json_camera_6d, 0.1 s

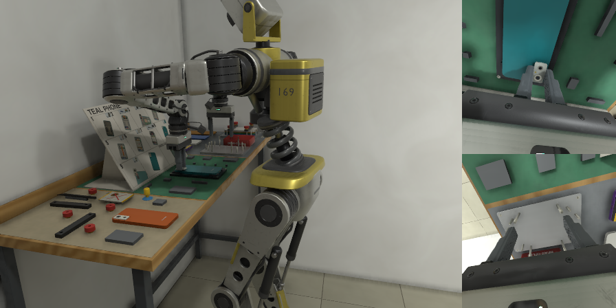R -41 -88 1526, 3 96 26, -95 -5 30, 80. L -181 43 1287, 3 97 26, -30 26 -92, 20. Base. Camera 410, -3 -96 -27
{"right": {"position": [-0.041, -0.088, 1.526], "rotation": [-0.299, 0.261, -0.918, -0.954, -0.053, 0.296], "gripper": 0.080}, "left": {"position": [-0.181, 0.043, 1.287], "rotation": [0.954, 0.048, -0.297, -0.299, 0.258, -0.919], "gripper": 0.020}, "base": [0.000, 0.000, 0.000]}

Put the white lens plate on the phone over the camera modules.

{"right": {"position": [-0.041, -0.088, 1.526], "rotation": [-0.299, 0.259, -0.918, -0.954, -0.053, 0.295], "gripper": 0.080}, "left": {"position": [-0.181, 0.045, 1.288], "rotation": [0.951, 0.050, -0.305, -0.307, 0.257, -0.916], "gripper": 0.025}, "base": [0.000, 0.000, 0.000]}
